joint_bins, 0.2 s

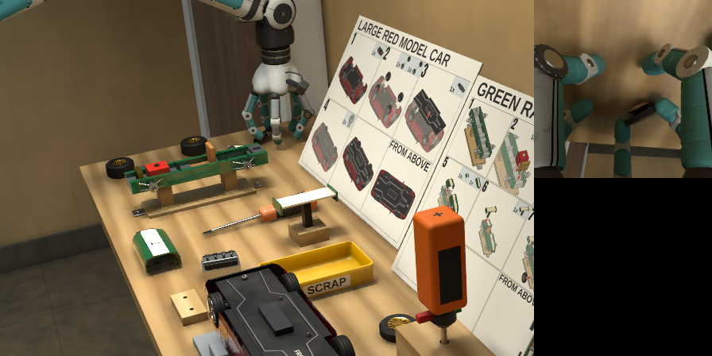R joints -11 65 54 3 63 -128, 746 141 22, -5 4 -100, -73 68 6, 67, tips 0 -40 147, 39 -12 146, 25 33 146, -25 33 146, -38 -12 146. Torso joints 679. Base. Camera 215 -1505 628, 26 89 -38, 94 -33 -11

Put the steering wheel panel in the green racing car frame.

128 124 130 128 130 127 105 128 128 128 128 128 128 128 128 128 128 128 128 128 128 128 128 128 128 128
